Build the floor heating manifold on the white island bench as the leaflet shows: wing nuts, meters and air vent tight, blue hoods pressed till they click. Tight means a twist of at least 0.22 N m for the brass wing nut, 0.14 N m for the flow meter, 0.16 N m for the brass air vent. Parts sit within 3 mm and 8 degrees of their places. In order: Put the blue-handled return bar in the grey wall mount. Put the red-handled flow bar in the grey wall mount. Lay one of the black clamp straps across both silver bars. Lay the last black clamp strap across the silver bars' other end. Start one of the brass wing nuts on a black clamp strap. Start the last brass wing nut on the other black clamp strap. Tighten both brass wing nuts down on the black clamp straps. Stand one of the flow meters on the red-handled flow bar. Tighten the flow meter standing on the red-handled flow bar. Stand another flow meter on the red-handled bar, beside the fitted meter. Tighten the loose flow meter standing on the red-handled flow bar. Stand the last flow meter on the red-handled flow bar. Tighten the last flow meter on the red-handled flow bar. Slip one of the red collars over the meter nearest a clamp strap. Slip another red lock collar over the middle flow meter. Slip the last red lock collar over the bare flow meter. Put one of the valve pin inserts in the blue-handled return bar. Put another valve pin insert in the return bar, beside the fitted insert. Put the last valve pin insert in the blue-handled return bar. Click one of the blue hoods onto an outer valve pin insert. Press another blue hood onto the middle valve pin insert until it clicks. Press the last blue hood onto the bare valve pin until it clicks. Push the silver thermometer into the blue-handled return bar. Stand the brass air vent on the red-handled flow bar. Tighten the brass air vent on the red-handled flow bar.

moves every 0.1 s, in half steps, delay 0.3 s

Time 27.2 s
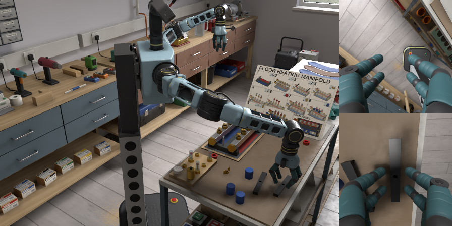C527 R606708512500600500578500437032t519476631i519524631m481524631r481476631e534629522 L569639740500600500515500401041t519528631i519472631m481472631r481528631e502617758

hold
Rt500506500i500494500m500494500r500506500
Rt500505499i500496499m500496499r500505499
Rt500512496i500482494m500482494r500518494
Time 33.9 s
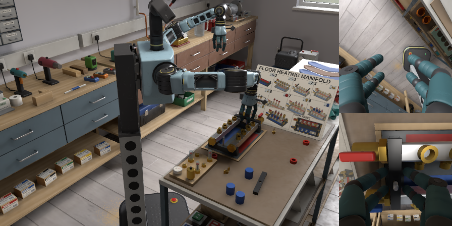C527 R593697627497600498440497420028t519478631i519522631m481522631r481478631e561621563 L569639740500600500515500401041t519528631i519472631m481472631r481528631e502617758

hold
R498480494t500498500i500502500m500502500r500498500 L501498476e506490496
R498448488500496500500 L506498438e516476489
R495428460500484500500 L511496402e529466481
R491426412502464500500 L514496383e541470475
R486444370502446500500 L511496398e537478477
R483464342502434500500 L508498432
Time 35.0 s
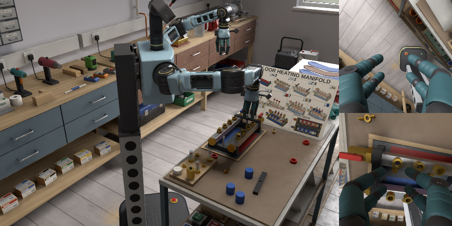C527 R592685607498600499466498406032t519476631i519524631m481524631r481476631e551616541 L572639721500600501515501401041t519528631i519472631m481472631r481528631e508611754

R480520327500426500500
R480524327500426500500
R480526327500426500500
R478528327500426500500
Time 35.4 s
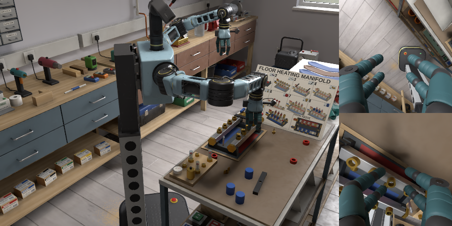C527 R589686581499600500505500400032t519476631i519524631m481524631r481476631e535620523 L572639721500600500515500401041t519528631i519472631m481472631r481528631e508611754

R479532329498426500500
R479534329498428500500
R479536331498428498500
R481536331500428498500
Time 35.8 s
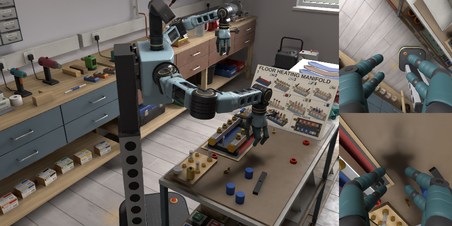C527 R586690553499600501544501410032t519476631i519524631m481524631r481476631e519625514 L572639720500600500515500401041t519528631i519472631m481472631r481528631e508611754

R481534345498434498500
R484530368498444498500
R487522406498460498500
R492512444
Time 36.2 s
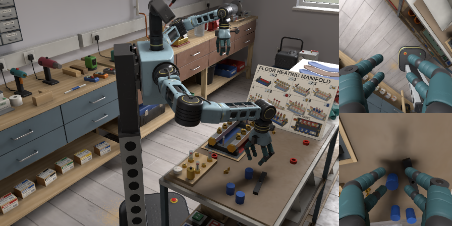C527 R584695527500600501575501434032t519476631i519524631m481524631r481476631e509628511 L572639720500600500515500401041t519528631i519472631m481472631r481528631e508611754

R495506476498490500500
hold
hold
R498498500
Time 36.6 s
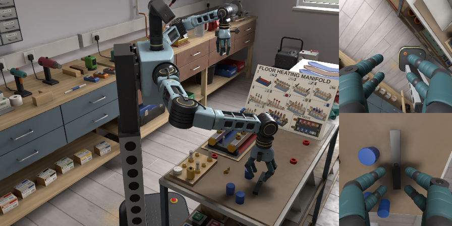C527 R582699512500600501587500452032t519476631i519524631m481524631r481476631e507628510 L572639720500600500515500401041t519528631i519472631m481472631r481528631e508611754

hold
hold
R498498502 L498500502
R498496504 L498500504
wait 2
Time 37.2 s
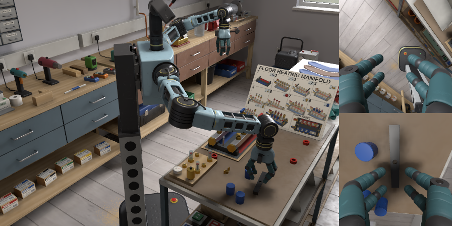C527 R582699512500600500588500452032t519476631i519524631m481524631r481476631e507628510 L572639720500600500515500401041t519528631i519472631m481472631r481528631e508611754

hold
hold
R498522502
R496546502
R496560502
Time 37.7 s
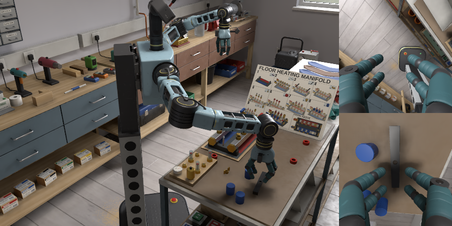C527 R582699512500600500588500452032t519476631i519524631m481524631r481476631e507628510 L572639721500600500515500401041t519528631i519472631m481472631r481528631e508612754

R496558502
R498542502
R498524502
R498510500
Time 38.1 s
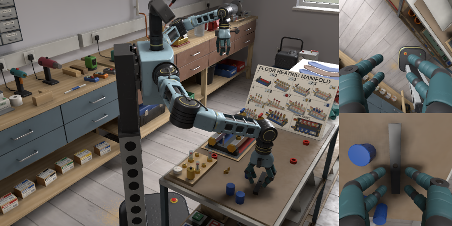C527 R582707512500600500588500452032t519476631i519524631m481524631r481476631e509628511 L572639721500600500515500401041t519528631i519472631m481472631r481528631e508612754

hold
hold
Rt500506500i500494500m500494500r500506500
Rt500512500i500488500m500488500r500512500
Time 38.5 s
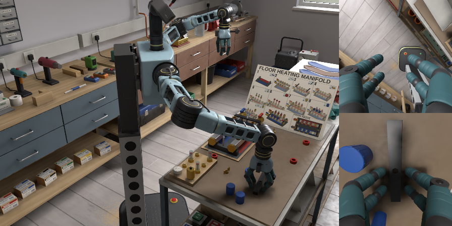C527 R582710512500600500588500452032t519476631i519524631m481524631r481476631e510628511 L572639721500600500515500401041t519528631i519472631m481472631r481528631e508612754

Rt500509500i500491500m500491500r500509500
Rt500508497i500488496m500488496r500512496
Rt500516492i500475487m500476488r500524488
Rt500525486i500463476m500464477r500536477
Rt500526485i500462474m500463475r500537475
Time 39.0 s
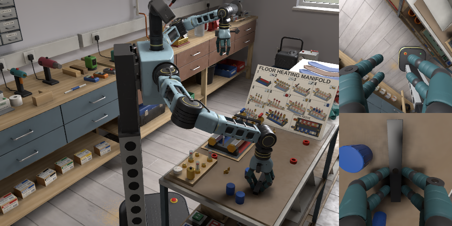C527 R582710512500600500588500452017t519484632i519517632m481517631r481483631e510628511 L572639721500600500515500401041t519528631i519472631m481472631r481528631e508612754

Rt500525486i500462474m500463475
hold
hold
R496464512
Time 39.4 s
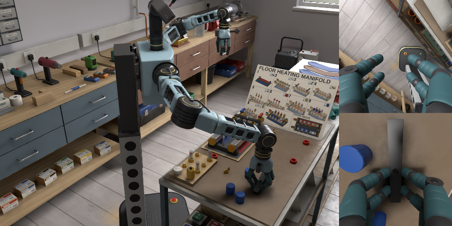C527 R582710512500600500588500452013t519486630i519515631m481515630r481486630e510628511 L572639721500600500515500401041t519528631i519472631m481472631r481528631e508612754

R493428528500504500500
R488404566500512500500
R481400607500522500500
R476414641498528500500
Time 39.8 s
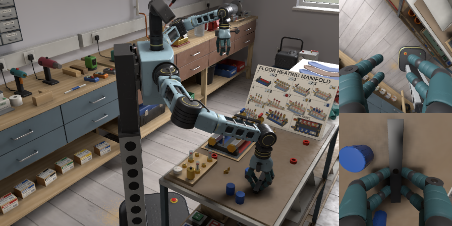C527 R582706513500600500588500452013t519486630i519515631m481515630r481486630e508628511 L572639721500600500515500401041t519528631i519472631m481472631r481528631e508612754

R473428661498532500500
R471444671500534502500
R470454675500536502500
R470464679502538502500
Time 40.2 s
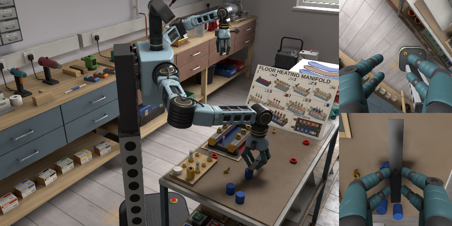C527 R579692532501600499581499441013t519486630i519515631m481515630r481486630e506627510 L572639721500600500515500401041t519528631i519472631m481472631r481528631e508612754

R470470675502536500500e585484527 Le500500500
R471478657502532500500e585482533
R476484629502526500500
R481490585502518500500
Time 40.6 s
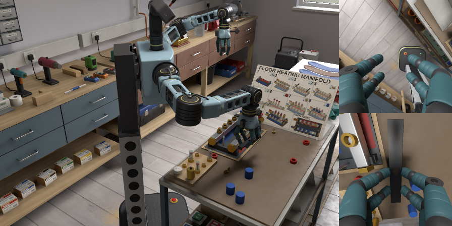C527 R575686560500600499567499426013t519486630i519515631m481515630r481486630e515626513 L572639721500600500515500401041t519528631i519472631m481472631r481528631e508611754

hold
hold
hold
hold
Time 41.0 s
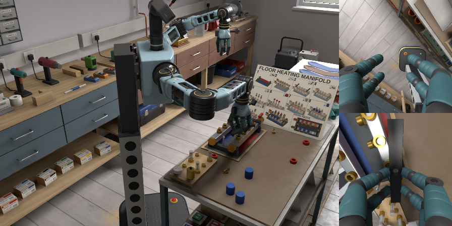C527 R572684576501600499558499419013t519486630i519515631m481515630r481486630e525624517 L572639721500600500515500401041t519528631i519472631m481472631r481528631e508612754

Rt500524487i500461473m500463474r500536476
B500500497
B501501490
B502502478
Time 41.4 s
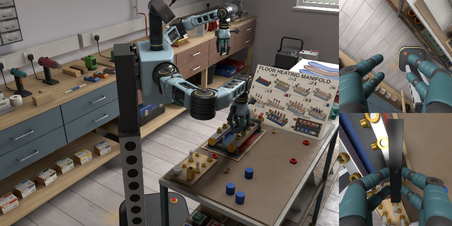C527 R572684577501600499558499418013t519486630i519515631m481515630r481486630e525624517 L572639721500600500515500401041t519528631i519472631m481472631r481528631e508612754

B503503466
R500500500 B504504454
B505505445
B505506436
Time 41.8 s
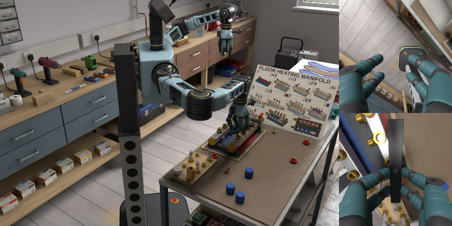C527 R569684572500600499553499415013t519486630i519515631m481515630r481486630e519624514 L577639716500600500509500400041t519528631i519472631m481472631r481528631e516612752

B506507429
B507507423
B507507420
B507507418
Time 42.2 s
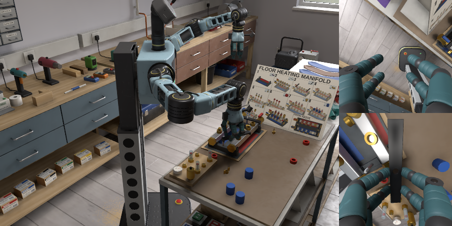C527 R559684557500600499537499407013t519486630i519515631m481515630r481486630e499624510 L592639697500600500492500400041t519528631i519472631m481472631r481528631e538612744

B507507418
B507507420
B507507424
B506507430
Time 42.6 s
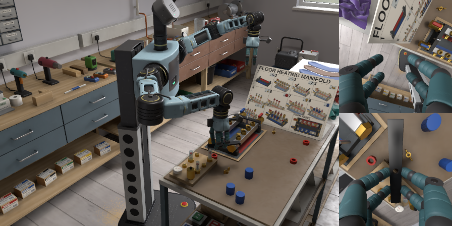C527 R541684541500600499514499401013t519486630i519515631m481515630r481486630e472624509 L606639670500600500469500405041t519528631i519472631m481472631r481528631e564612728

B506506437
B505505445
R498498502 B504504455
B502503466
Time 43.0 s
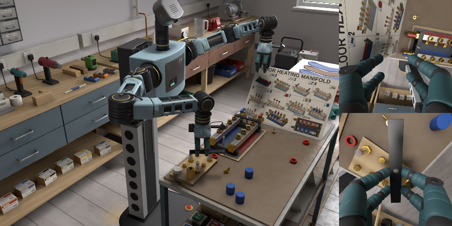C527 R523684531500600499494499400013t519486630i519515631m481515630r481486630e448624514 L613639644500600500450500414041t519528631i519472631m481472631r481528631e584612709

B502502478
B501501490
hold
Rt500523488i500461472
